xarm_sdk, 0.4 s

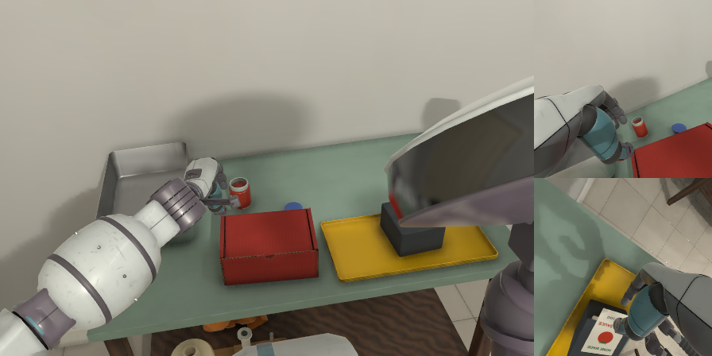R 780 -311 90, -8 84 -54, -19 -54 -82, 16, tips 22 33 153, 23 83 155, 9 54 93. L 816 239 181, 41 -23 -88, -91 1 -42, 40, tips 21 -28 153, 30 -88 154, 6 -88 155. Base. Camera -79 212 883, 80 -7 -60, -14 -99 -7
right.set_servo_cartesian([779.7, -311.3, 90.0, -123.4, 12.1, -2.1])
right.set_gripper_position(113)
right.move_thumb(21.5, 32.5, 153.1)
right.move_index(22.7, 83.0, 155.0)
right.move_middle(8.7, 54.4, 92.5)
left.set_servo_cartesian([815.9, 239.4, 181.4, -154.3, -12.0, -96.4])
left.set_gripper_position(286)
left.move_thumb(21.4, -27.7, 153.4)
left.move_index(30.0, -88.2, 154.4)
left.move_middle(6.1, -88.2, 154.6)
base.move(0.0, 0.0, 0.0)

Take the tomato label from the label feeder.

right.set_servo_cartesian([777.8, -288.7, 81.7, -123.3, 12.1, -2.1])
right.set_gripper_position(96)
right.move_thumb(21.1, 33.9, 153.5)
right.move_index(22.8, 81.4, 155.0)
right.move_middle(8.7, 54.4, 93.3)
left.set_servo_cartesian([816.0, 239.5, 181.3, -154.3, -12.0, -96.4])
left.set_gripper_position(285)
left.move_thumb(21.5, -27.3, 153.4)
left.move_index(30.0, -87.4, 154.5)
left.move_middle(6.1, -88.1, 154.6)
